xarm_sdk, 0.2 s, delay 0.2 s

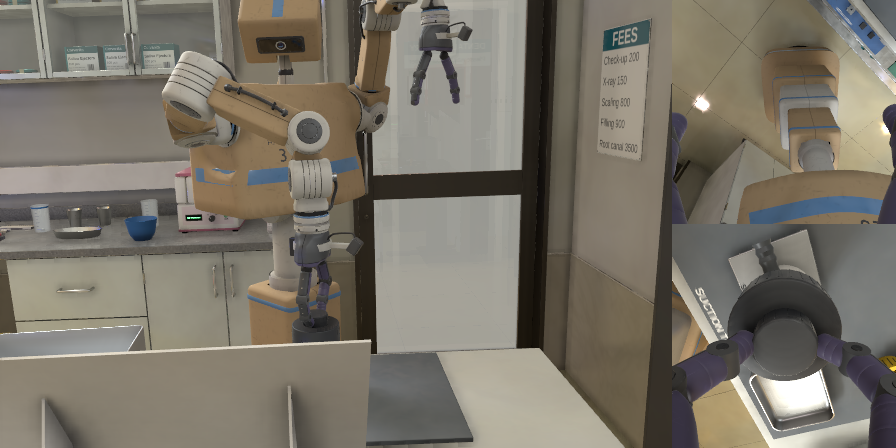R 433 -319 136, -1 0 -100, 42 -91 0, 36, tips 0 -26 145, 0 27 146. L 392 95 494, 2 0 -100, 0 -100 0, 126, tips 0 75 146, 0 -74 147. Base. Camera 1151 -974 496, -70 69 -20, 71 70 -3
right.set_servo_cartesian([432.7, -318.7, 136.1, -179.8, 0.3, 24.8])
right.set_gripper_position(243)
right.move_thumb(0.0, -25.9, 145.3)
right.move_index(0.0, 26.7, 146.0)
left.set_servo_cartesian([391.8, 95.4, 493.8, 179.9, -1.1, 0.0])
left.set_gripper_position(850)
left.move_thumb(0.0, 74.5, 146.0)
left.move_index(0.0, -74.1, 146.5)
base.move(0.0, 0.0, 0.0)

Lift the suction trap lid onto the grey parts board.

right.set_servo_cartesian([434.7, -313.0, 159.3, -179.8, 0.3, 24.8])
right.set_gripper_position(144)
right.move_thumb(0.0, -2.1, 136.5)
right.move_index(0.0, -7.2, 131.0)
left.set_servo_cartesian([391.9, 95.2, 493.7, 179.8, -1.1, 0.0])
base.move(0.1, 0.0, 0.0)
